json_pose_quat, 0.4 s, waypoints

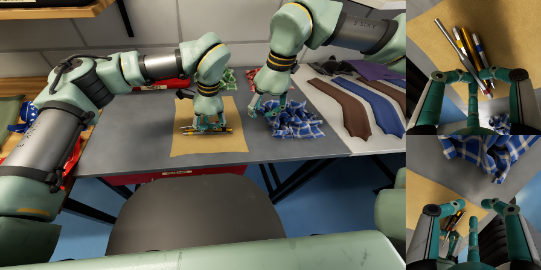R 447 -220 880, 0 0 -100, -100 -1 0, 36, tips 0 -26 146, 22 13 147, -23 13 147. L 445 -51 818, -1 0 -100, 100 9 -1, 7, tips 0 19 132, 5 -4 132, -7 -5 131. Base. Head -5 51. Camera 101 -8 1212, 62 -5 -78, -8 -100 0
{"right": {"position": [0.447, -0.220, 0.880], "rotation": [0.001, -0.710, 0.704, 0.000], "gripper": 0.036, "thumb": [0.000, -0.026, 0.146], "index": [0.022, 0.013, 0.147], "middle": [-0.023, 0.013, 0.147]}, "left": {"position": [0.445, -0.051, 0.818], "rotation": [0.004, -0.673, -0.739, 0.004], "gripper": 0.007, "thumb": [0.000, 0.019, 0.132], "index": [0.005, -0.004, 0.132], "middle": [-0.007, -0.005, 0.131]}, "base": [0.000, 0.000, 0.000], "head": [-0.082, 0.897]}

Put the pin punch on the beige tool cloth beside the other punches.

{"left": {"position": [0.437, -0.069, 0.809], "rotation": [0.004, -0.728, -0.686, 0.002], "gripper": 0.000, "thumb": [0.000, 0.013, 0.129], "index": [-0.002, 0.002, 0.127], "middle": [-0.003, -0.001, 0.127]}}
